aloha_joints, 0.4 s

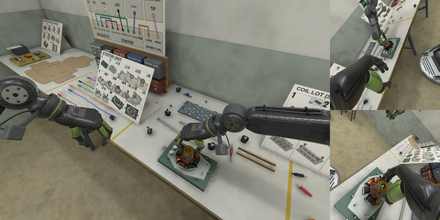R joints 94 40 -108 108 95 -37 -11, 434 -47 898, 1 1 -100, 26 97 1, 36, tips 16 18 124, 24 69 125, 6 70 125, -10 43 56, -22 42 51. L joints 82 81 -73 123 111 -66 -29, 360 250 1005, -1 1 -100, -36 93 1, 33, tips 15 -23 124, 24 -70 125, 6 -71 125, -10 -40 66, -22 -39 59. Torso joints 405. Base. Head 6 41. Camera 107 9 1381, 75 7 -66, 10 -100 0
[1.435, 1.418, -1.279, 2.151, 1.941, -1.150, -0.514, 0.34, 0.015, -0.023, 0.124, 0.024, -0.070, 0.125, 0.006, -0.071, 0.125, -0.010, -0.040, 0.066, -0.022, -0.039, 0.059, 1.641, 0.699, -1.893, 1.891, 1.655, -0.637, -0.196, 0.38, 0.016, 0.018, 0.124, 0.024, 0.069, 0.125, 0.006, 0.070, 0.125, -0.010, 0.043, 0.056, -0.022, 0.042, 0.051, 0.405, 0.000, 0.000, 0.000, 0.099, 0.719]

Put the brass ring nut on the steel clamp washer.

[1.435, 1.419, -1.279, 2.151, 1.941, -1.150, -0.514, 0.34, 0.015, -0.022, 0.124, 0.024, -0.070, 0.125, 0.006, -0.071, 0.125, -0.010, -0.040, 0.065, -0.021, -0.039, 0.058, 1.635, 0.702, -1.896, 1.892, 1.640, -0.626, -0.199, 0.22, 0.017, 0.036, 0.121, 0.023, 0.060, 0.123, 0.006, 0.061, 0.122, -0.011, 0.042, 0.056, -0.021, 0.042, 0.051, 0.405, 0.000, 0.000, 0.000, 0.101, 0.718]
